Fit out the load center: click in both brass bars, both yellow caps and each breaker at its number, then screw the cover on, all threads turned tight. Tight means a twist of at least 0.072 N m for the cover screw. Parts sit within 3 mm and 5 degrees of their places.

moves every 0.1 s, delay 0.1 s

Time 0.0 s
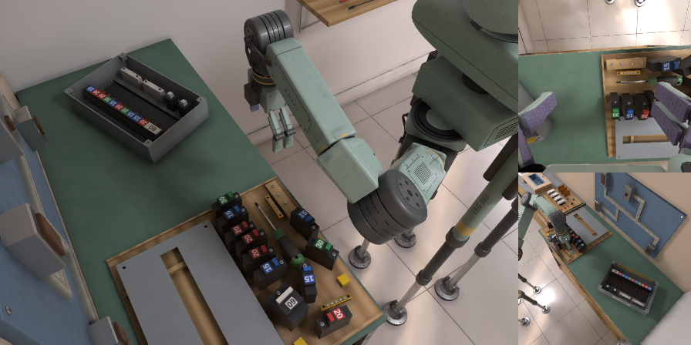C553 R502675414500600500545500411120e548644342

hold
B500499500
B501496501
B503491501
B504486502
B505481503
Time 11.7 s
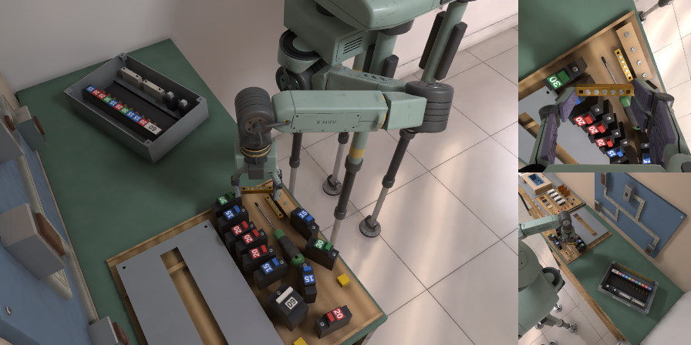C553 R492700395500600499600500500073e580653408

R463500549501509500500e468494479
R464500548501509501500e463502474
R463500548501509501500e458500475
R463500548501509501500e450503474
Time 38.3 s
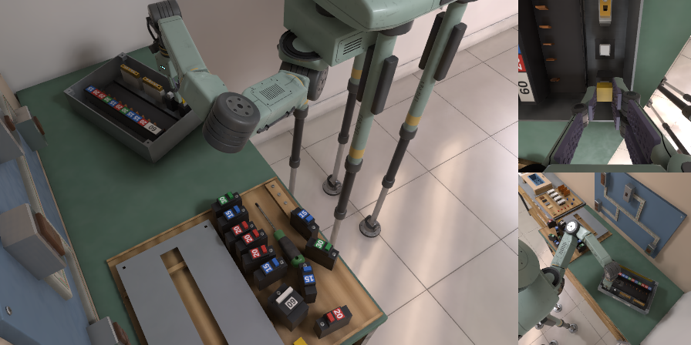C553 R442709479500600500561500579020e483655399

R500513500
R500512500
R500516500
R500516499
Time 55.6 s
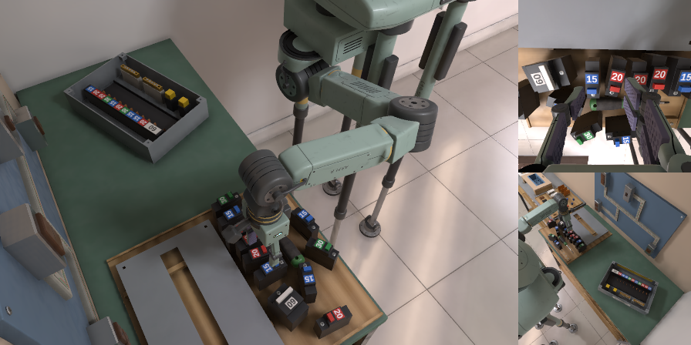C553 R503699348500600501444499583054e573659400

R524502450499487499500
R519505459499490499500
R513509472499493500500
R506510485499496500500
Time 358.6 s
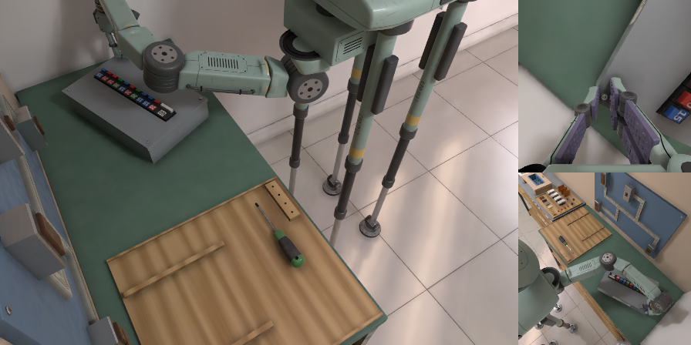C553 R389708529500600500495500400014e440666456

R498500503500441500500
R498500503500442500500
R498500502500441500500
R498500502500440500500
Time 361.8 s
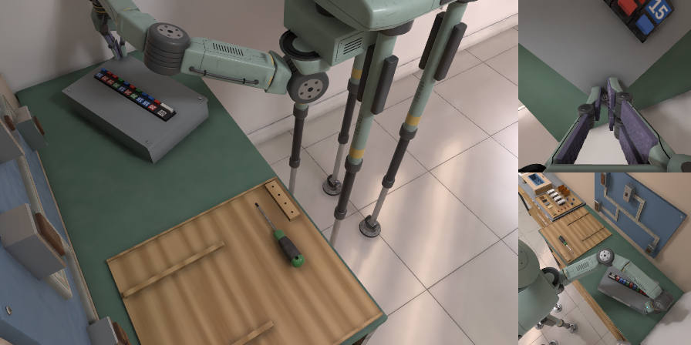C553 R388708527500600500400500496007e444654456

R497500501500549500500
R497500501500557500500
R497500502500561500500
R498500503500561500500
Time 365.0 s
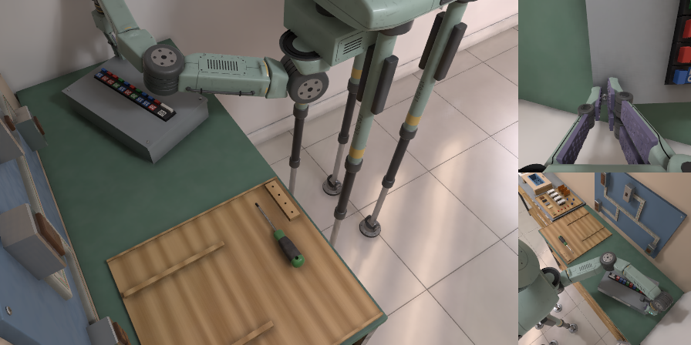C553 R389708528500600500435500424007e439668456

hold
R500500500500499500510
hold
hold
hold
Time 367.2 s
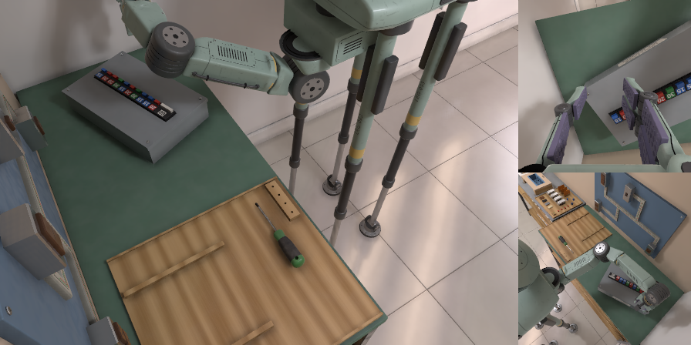C553 R406680523500600500539500408049e448649449

R500500501500500500500
hold
hold
hold
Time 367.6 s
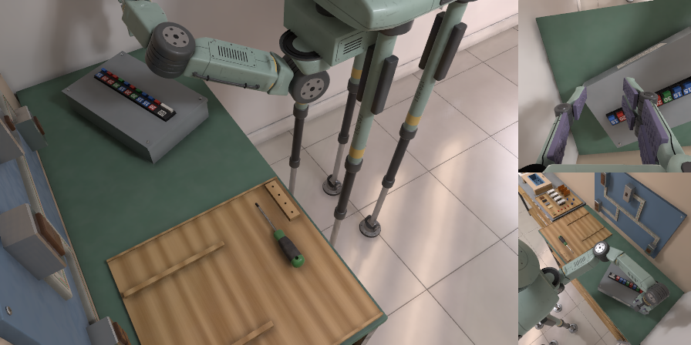C553 R406680524500600500540500408049e448649449

hold
hold
hold
hold
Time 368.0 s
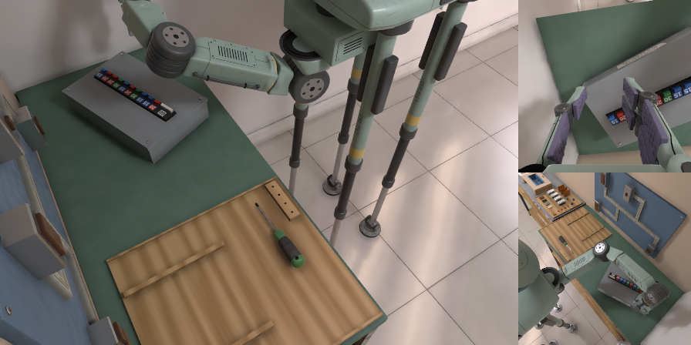C553 R406680524500600500540500408049e448649449

hold
hold
hold
hold
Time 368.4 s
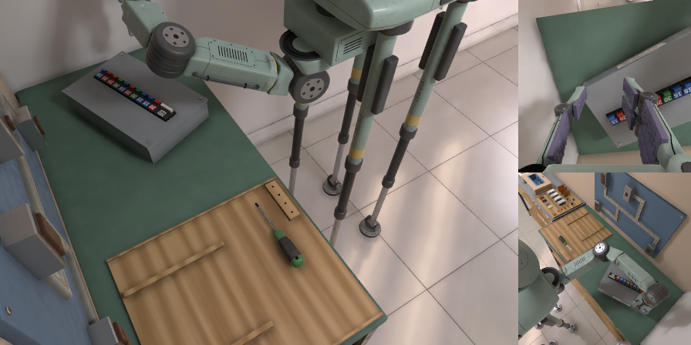C553 R406680524500600500540500408049e448649449

done
